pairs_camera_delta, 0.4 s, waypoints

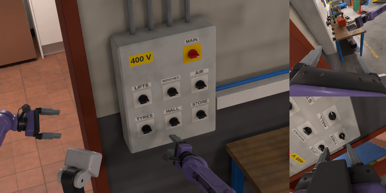R 110 192 1947, -36 -35 86, -13 94 33, 54. L -346 109 1908, 93 5 35, 14 85 -50, 94. Camera 2499, -8 -82 -57

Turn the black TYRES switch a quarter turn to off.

R: position x=-71 y=+7 z=+93 rotation rx=+15.0 ry=+8.2 rz=-9.1 grip=-3 | L: position x=+0 y=+0 z=+0 rotation rx=+0.0 ry=+0.1 rz=+0.0
